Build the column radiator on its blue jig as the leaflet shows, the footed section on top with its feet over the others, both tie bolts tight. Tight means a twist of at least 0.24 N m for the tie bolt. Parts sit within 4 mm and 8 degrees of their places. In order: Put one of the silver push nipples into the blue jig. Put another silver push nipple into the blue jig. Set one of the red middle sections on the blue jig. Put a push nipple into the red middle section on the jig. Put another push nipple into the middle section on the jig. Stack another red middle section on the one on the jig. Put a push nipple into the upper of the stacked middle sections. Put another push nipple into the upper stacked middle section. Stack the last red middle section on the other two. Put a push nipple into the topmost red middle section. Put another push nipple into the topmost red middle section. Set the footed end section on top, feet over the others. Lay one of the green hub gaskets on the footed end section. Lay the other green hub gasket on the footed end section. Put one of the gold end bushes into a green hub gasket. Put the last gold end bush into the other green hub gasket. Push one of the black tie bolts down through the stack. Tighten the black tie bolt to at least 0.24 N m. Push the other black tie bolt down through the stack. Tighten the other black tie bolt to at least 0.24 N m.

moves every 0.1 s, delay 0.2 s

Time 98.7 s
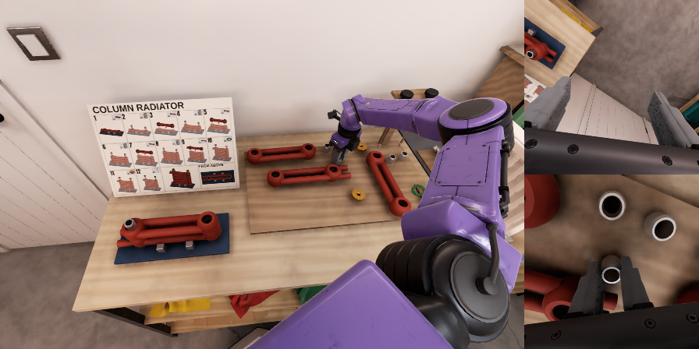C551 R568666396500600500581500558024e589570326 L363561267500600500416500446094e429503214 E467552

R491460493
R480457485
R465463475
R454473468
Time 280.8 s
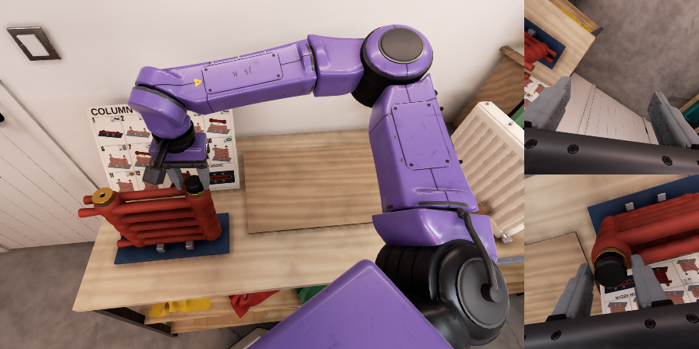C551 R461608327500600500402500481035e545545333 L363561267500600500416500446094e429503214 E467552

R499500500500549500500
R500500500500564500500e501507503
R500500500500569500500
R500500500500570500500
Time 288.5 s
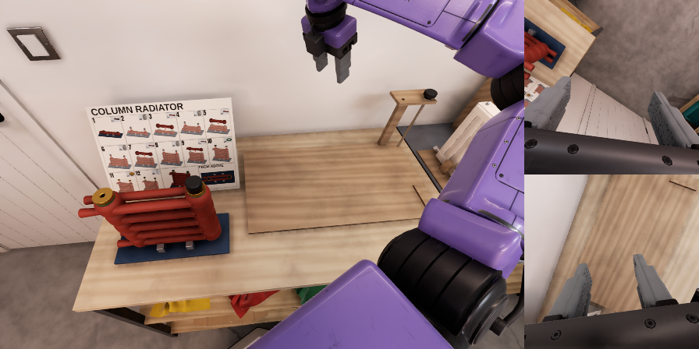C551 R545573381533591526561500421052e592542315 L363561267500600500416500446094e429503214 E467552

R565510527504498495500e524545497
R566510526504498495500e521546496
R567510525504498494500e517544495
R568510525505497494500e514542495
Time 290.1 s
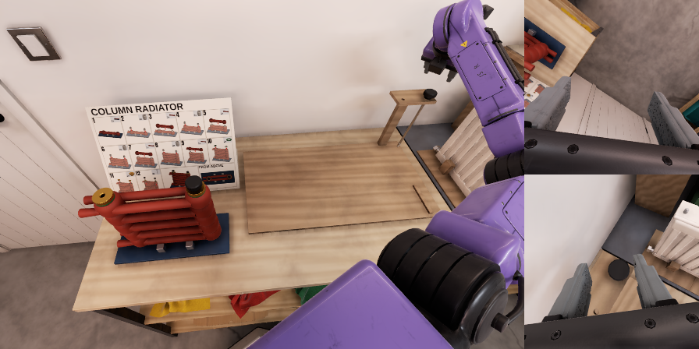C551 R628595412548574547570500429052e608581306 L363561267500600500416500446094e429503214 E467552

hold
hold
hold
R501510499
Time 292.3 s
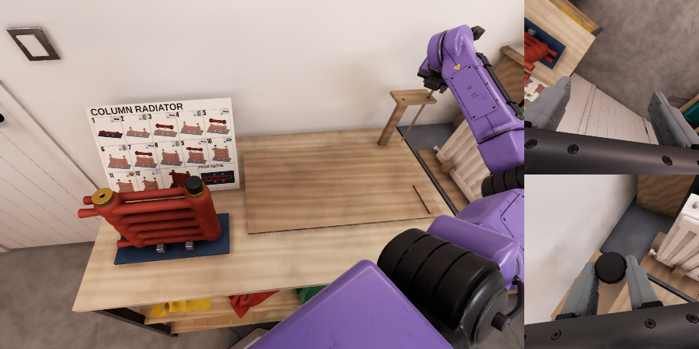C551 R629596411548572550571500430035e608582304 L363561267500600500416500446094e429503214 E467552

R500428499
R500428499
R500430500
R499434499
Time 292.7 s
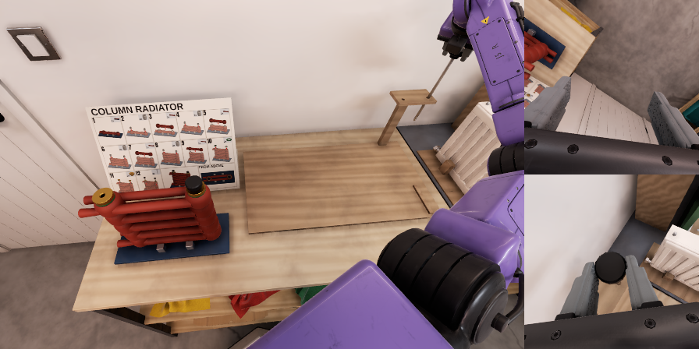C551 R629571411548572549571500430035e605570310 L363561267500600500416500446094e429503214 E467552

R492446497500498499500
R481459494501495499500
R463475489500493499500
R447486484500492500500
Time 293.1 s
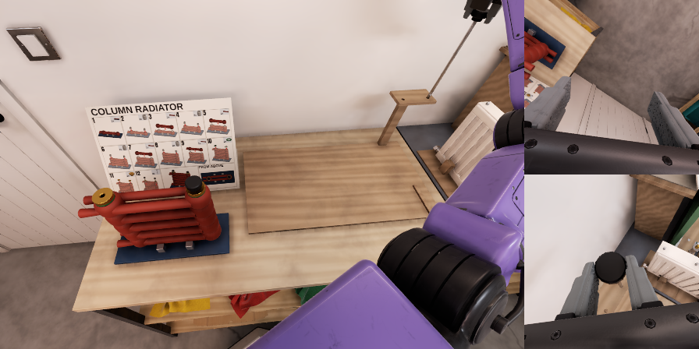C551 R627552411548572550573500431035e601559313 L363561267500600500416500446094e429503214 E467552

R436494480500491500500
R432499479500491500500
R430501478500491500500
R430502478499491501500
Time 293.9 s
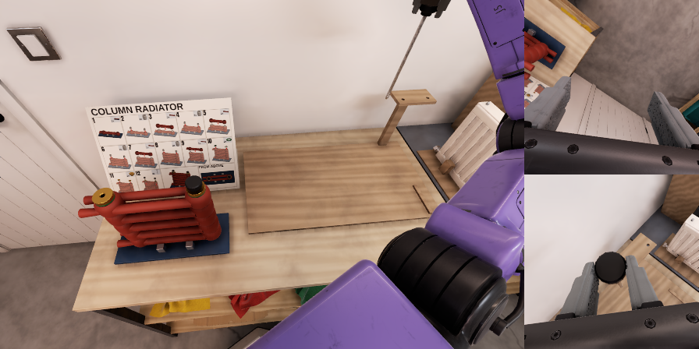C551 R583548398537571560585500448035e602562313 L363561267500600500416500446094e429503214 E467552

R430502477500490500500
R430502476500490501500
R430502476500490501500
R431502476499490500500
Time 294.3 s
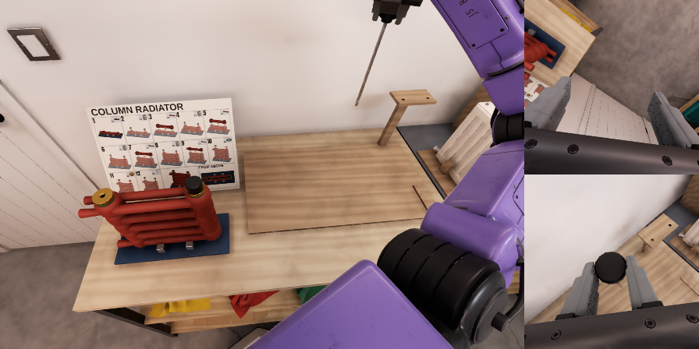C551 R559549390530571564591500458035e599557315 L363561267500600500416500446094e429503214 E467552

R431502475499489500500
R431502474499490500500
R431502472500490501500
R432502472500490501500
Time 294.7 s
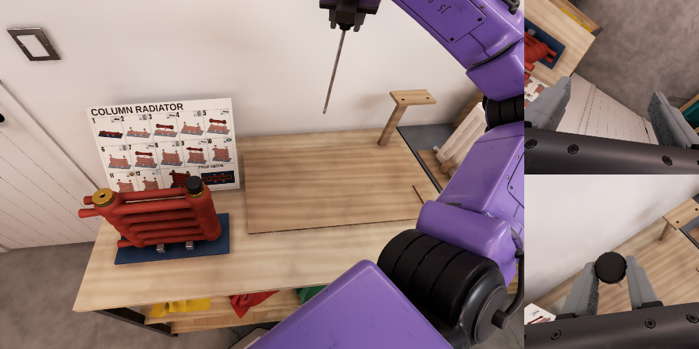C551 R536549382522572566595499469035e592549318 L363561267500600500416500446094e429503214 E467552

R432502471500490500500
R433502471500490500500
R433502470500490500500
R433502470500490501500
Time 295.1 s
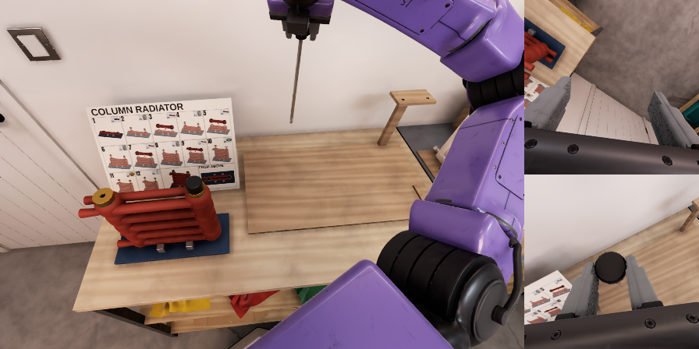C551 R512550372515572568598499480035e581542322 L363561267500600500416500446094e429503214 E467552

R433502469500491501500
R434502468499491501500
R434501467500491500500
R434501467500491500500
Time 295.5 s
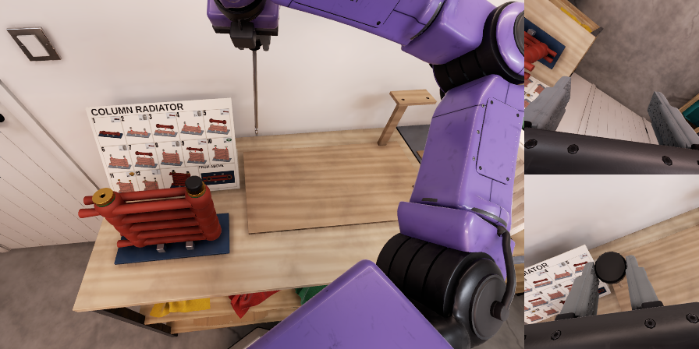C551 R490550362507572569600500490035e566535325 L363561267500600500416500446094e429503214 E467552

R434502467500491500500
R434502467500491501500
R435502466500491501500
R436501465500491501500
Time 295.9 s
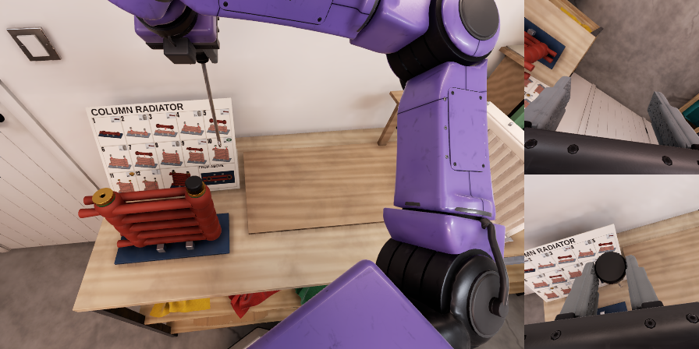C551 R467550351500572570600499501035e548531326 L363561267500600500416500446094e429503214 E467552

R436501464500491501500
R436501464500490501500
R435502464500490501500
R436502465500490500500e445507478
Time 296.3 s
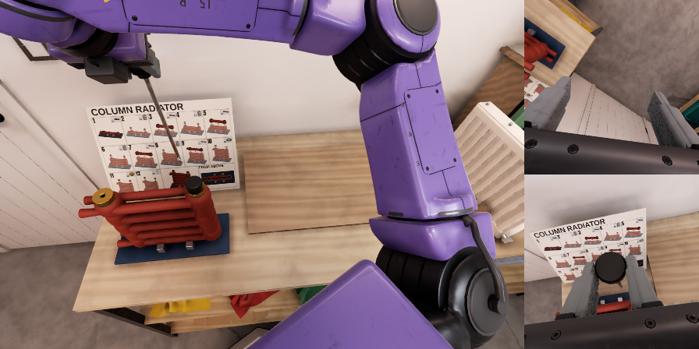C551 R445551339493572569599499511035e528530321 L363561267500600500416500446094e429503214 E467552

R436501465500491500500
R438501465500491501500
R446501470500492501500
R457501476500493501500
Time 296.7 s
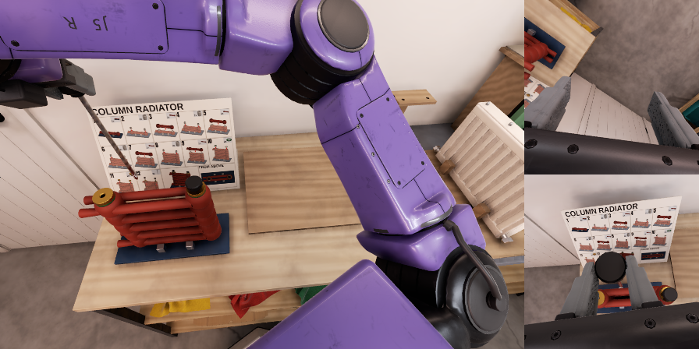C551 R423551327486572568598499521035e509532312 L364561267500600500416500446094e429503214 E467552

R475501486
R489500494
hold
hold
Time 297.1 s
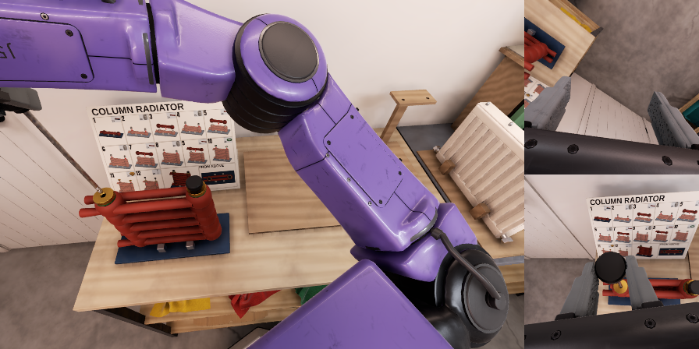C551 R412552321482572567596499527035e501534305 L364561267500600500416500446094e430503215 E467552

R500500500
hold
R499504499501500500500
R499507499
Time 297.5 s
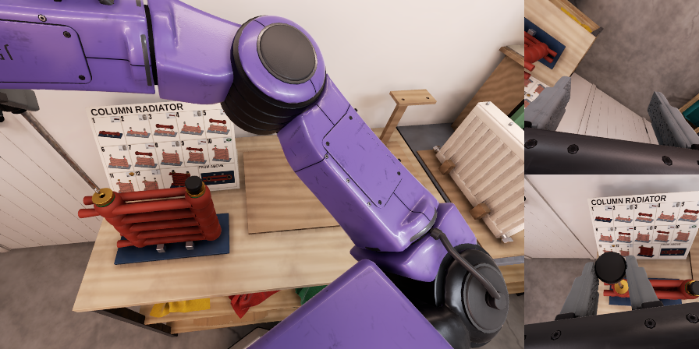C551 R412552321481572567596500527035e500534305 L363561267500600500416500446094e429503214 E467552

R500511500
R500512500
R500509500
R500505500
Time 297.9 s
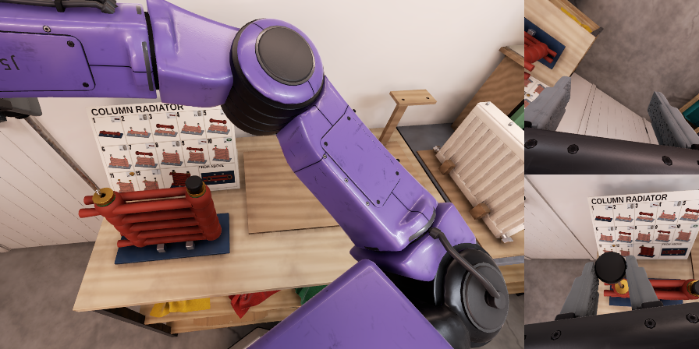C551 R411555321481572567596500527035e500535306 L363561267500600500416500446094e429503214 E467552

hold
hold
hold
R501513500
R501529500
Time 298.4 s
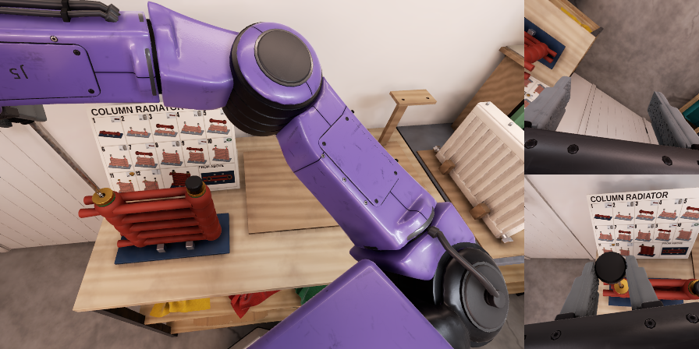C551 R411556321481572567596499527035e500536307 L363561267500600500416500446094e429503215 E467552

R500548500
R500559501
R500566500500500499500
R501568500
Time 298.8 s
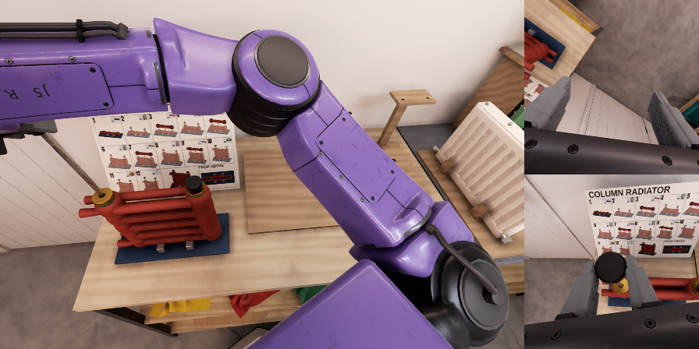C551 R411567321481572567596500527035e500541312 L363561267500600500416500446094e429503215 E467552

R501568499
R501566499
R501556499
R501544500
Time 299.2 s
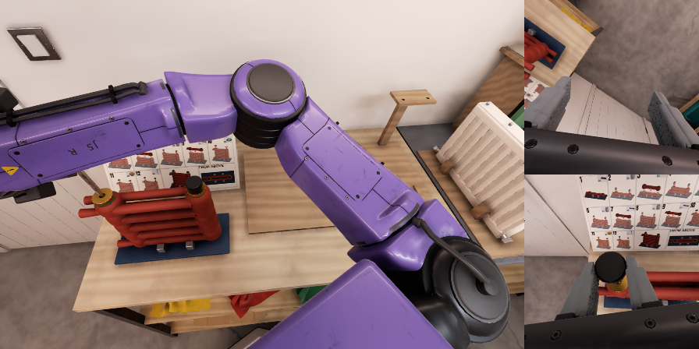C551 R412590321482571568596499527035e499553316 L364561267500600500416500446094e429503214 E467552

R501532500
R501523500
R501513499
R500506499
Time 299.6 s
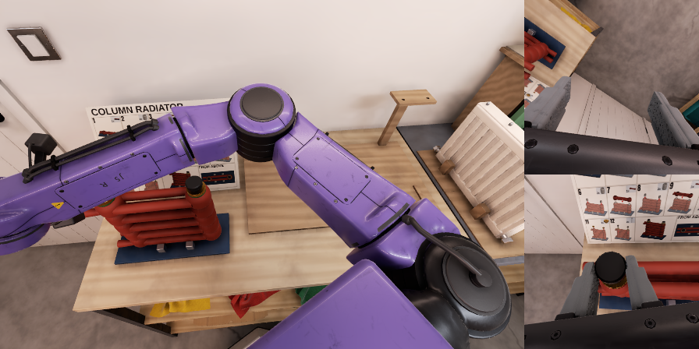C551 R412606321482572567596499527035e498560318 L364561267500600500416500446094e429503214 E467552

hold
R500502500
hold
R500502500499500500515
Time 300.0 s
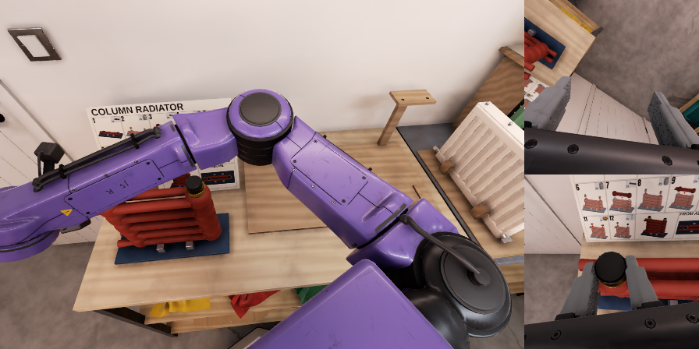C551 R411607321481571568596499527035e498561318 L363561267500600500416500446094e429503215 E467552

hold
R500501500
hold
hold
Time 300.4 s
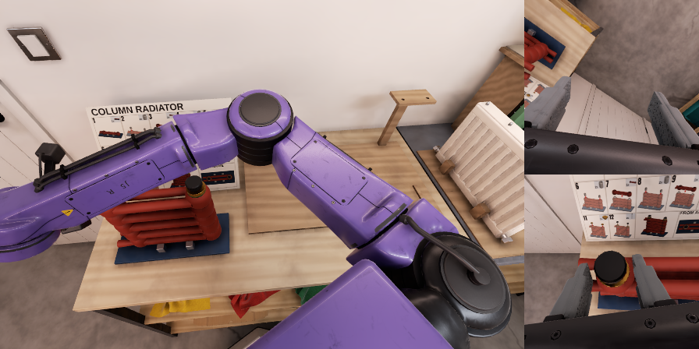C551 R412608321482571567596499527050e498561318 L364561267500600500416500446094e429503214 E467552

hold
hold
hold
hold
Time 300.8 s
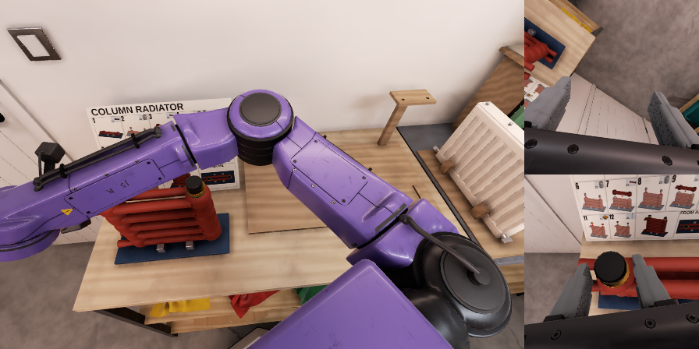C551 R412608321481572567596499527050e498561318 L363561267500600500416500446094e429503215 E467552

hold
hold
hold
hold
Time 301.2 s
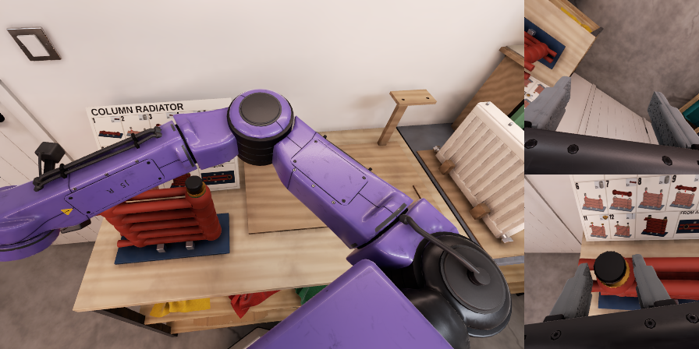C551 R412608321481572567596499527050e498561318 L363561267500600500416500446094e429503214 E467552

hold
hold
hold
R500500501493491498500
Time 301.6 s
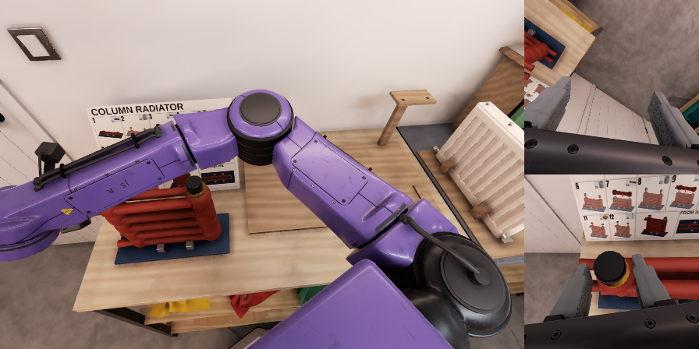C551 R412608321481572567596499527050e498561318 L363561267500600500416500446094e429503214 E467552

R501500501487481495500e522513521
R501500502482465491500
R502500502482452488500
R501500503483443486500
R500500502486439484500
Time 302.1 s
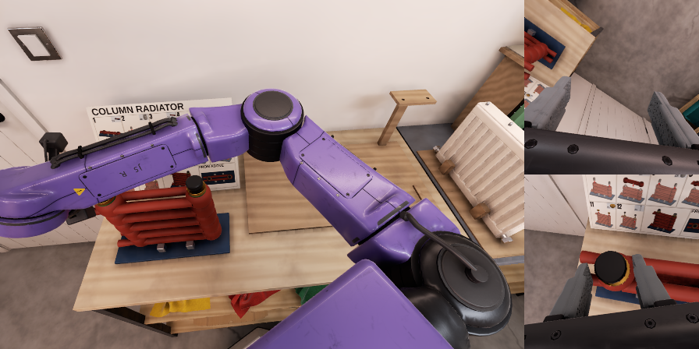C551 R412608321472582550586498551050e507566326 L364561267500600500416500446094e429503215 E467552

R499500501489438482500
R499501500492438480500e489494493
R499500499496439479500
R499501499500439478500
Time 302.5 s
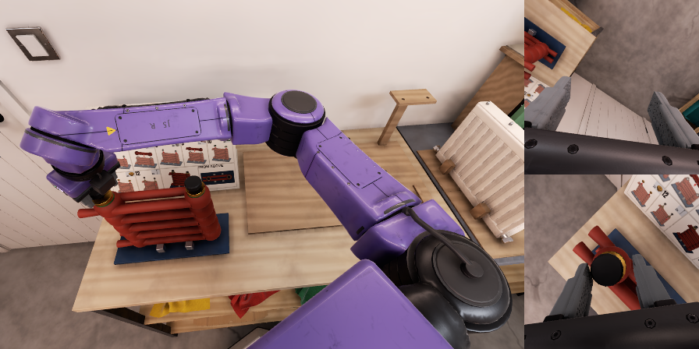C551 R412608322468594512531498595050e510567328 L363561267500600500416500446094e429503214 E467552

R499500500505438479500
R500500500508438481500
R500499500508438488500
R500499500505438495500
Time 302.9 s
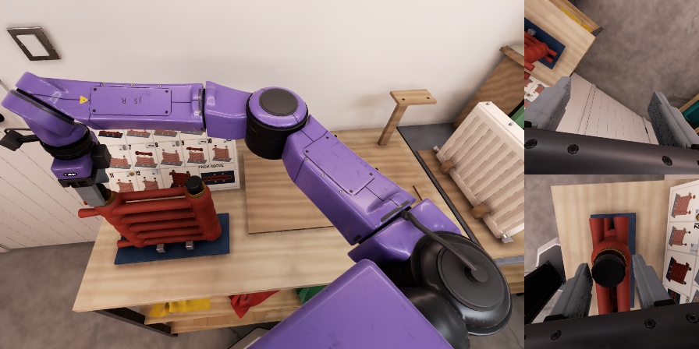C551 R412608322491600497459500591050e498560318 L363561267500600500416500446094e429503214 E467552

R501500501502438499500
R501500501500439500500
R501500501500439500500
R500500500500439500500
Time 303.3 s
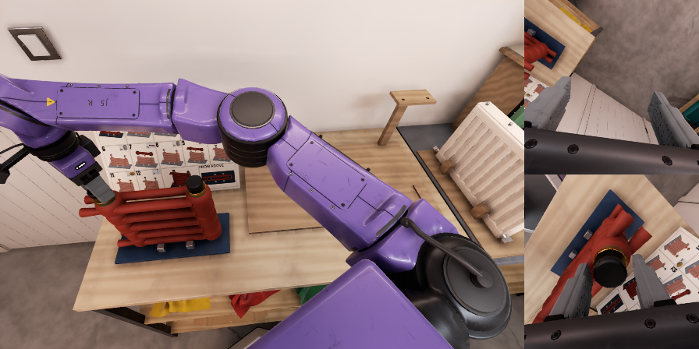C551 R412608322500600500408500539050e496557315 L364561267500600500416500446094e429503215 E467552

R500500499500438500500
R500500499500442500500
R501500500500459500500
R501500500500479500500
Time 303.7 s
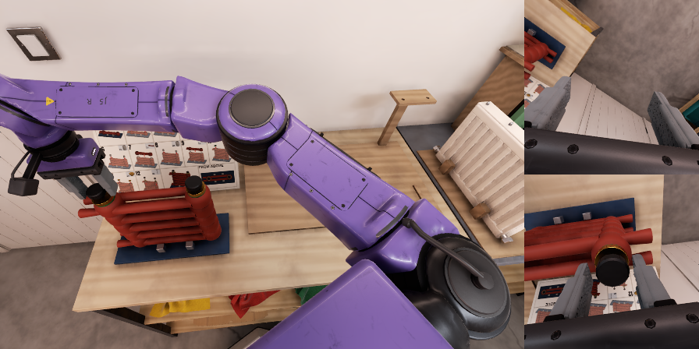C551 R412608322500600500405500467050e496556314 L364561267500600500416500446094e429503215 E467552

hold
hold
hold
R499500500500501500476
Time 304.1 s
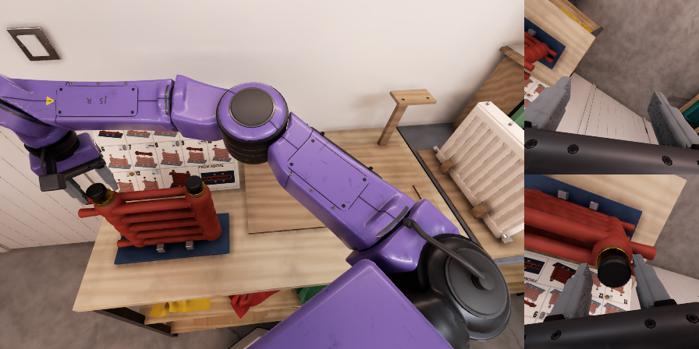C551 R412608322500600500418500443050e496556314 L363561267500600500416500446094e429503214 E467552

R499500500500506500500
R500500500500526500500
R500500499500549500500
R500499497500565500500
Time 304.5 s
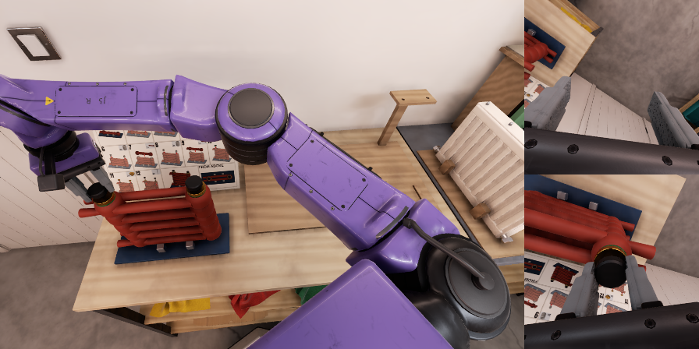C551 R412608322500600500413500451035e495556314 L363561267500600500416500446094e429503214 E467552

R500499497500571500500
R500499497500572500500e500507502
R500499497500573500500
R500499497499573500500
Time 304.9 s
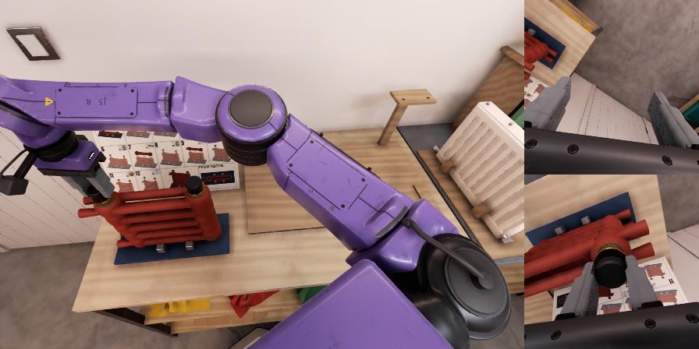C551 R412609322500600500404500528035e495557314 L363561267500600500416500446094e429503214 E467552

R499499497499573501500
R499499497500573501500
R499499498500573501500
R499499498500572501500
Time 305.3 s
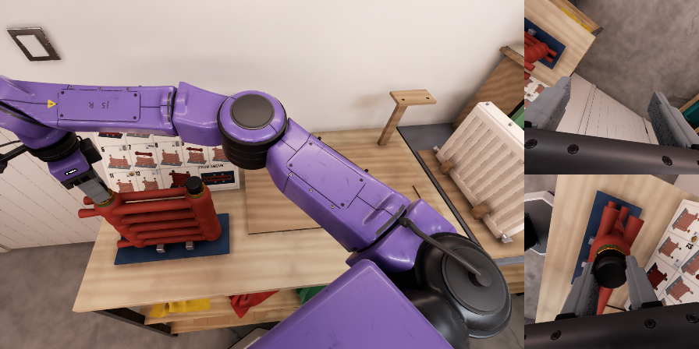C551 R412609322500600500459500591035e495559314 L363561267500600500416500446094e429503214 E467552

R499499498500572501500
R499499498500573501500
R499499498500573500500
R499499499500573500500
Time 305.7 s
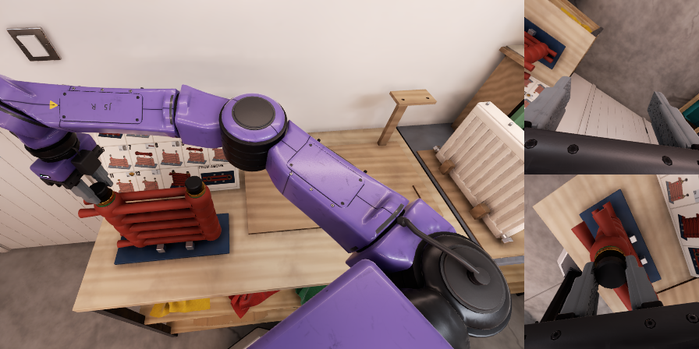C551 R412609322500600500543500590035e495561315 L363561267500600500416500446094e429503214 E467552

R499499499500573500500
R499499499500573500500
R499499499500573500500
R500499499500572500500
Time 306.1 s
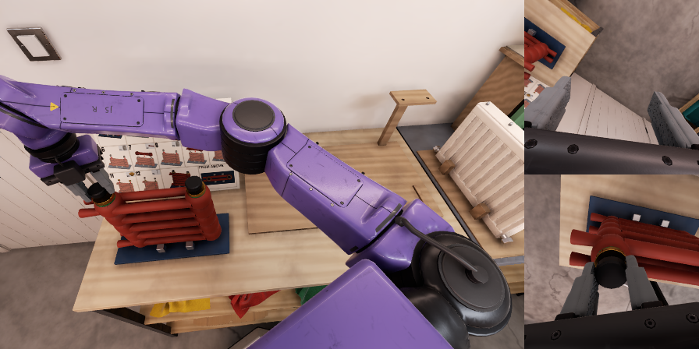C551 R412609322500600500597500526035e495563315 L363561267500600500416500446094e429503214 E467552

R500499499500572500500e499510500
R500499499500572500500
R500499499500573500500
R500499499500573501500
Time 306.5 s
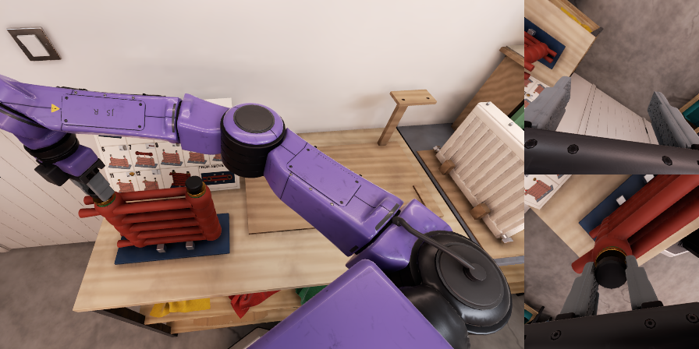C551 R412609322500600500582500443035e495565315 L364561267500600500416500446094e429503214 E467552

R500499499500573501500
R501498498500572501500
R501498498500568500500
R501498498500548500500
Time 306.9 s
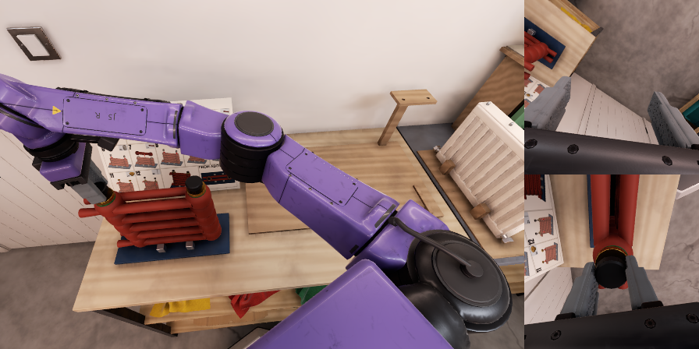C551 R412609322500600500509500400035e494568315 L364561267500600500416500446094e429503214 E467552

R501498498500525500500
hold
hold
hold
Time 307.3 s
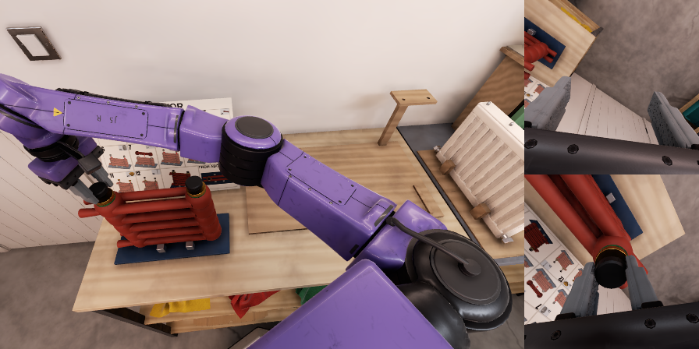C551 R412609322500600500467500405035e494570315 L364561267500600500416500446094e429503214 E467552

R501498498500495500515
R501498498500488500512
R501499499500468500500
R500500500500449500500
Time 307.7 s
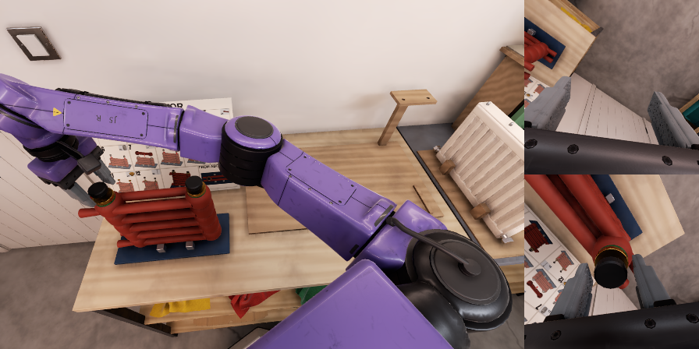C551 R412608322500600500472500404049e494569315 L363561267500600500416500446094e429503214 E467552

R500501501500436500500
R500500501500431500500
R500500500500430500500
R500500499500430500500
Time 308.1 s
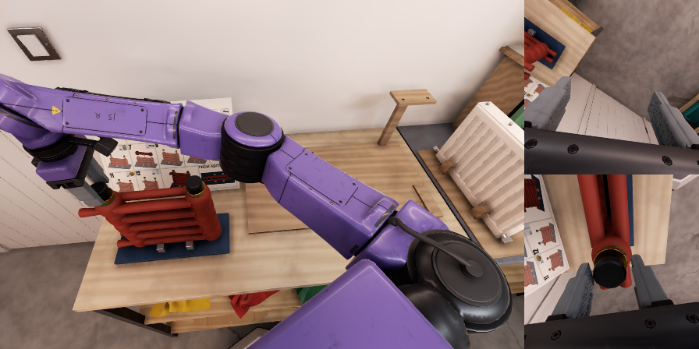C551 R412608322500600500537500407047e494567315 L364561267500600500416500446094e429503214 E467552

R500500500500430500500
R500499500500430500500
R500500501500430500500
R500499500500430500500
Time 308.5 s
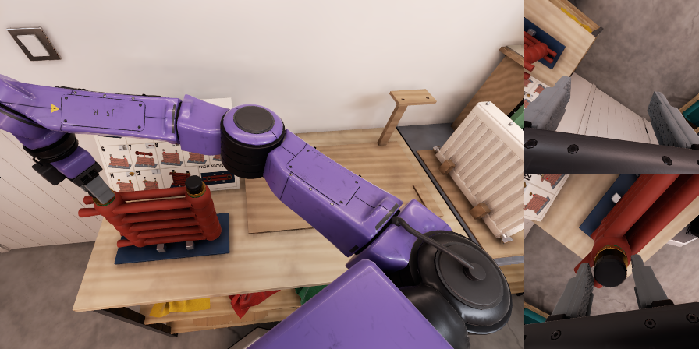C551 R412609322500600500594500466047e495564315 L363561267500600500416500446094e429503215 E467552

R500500500500430500500
R501499500500430500500
R500500500500430500500
R500500500500430500500
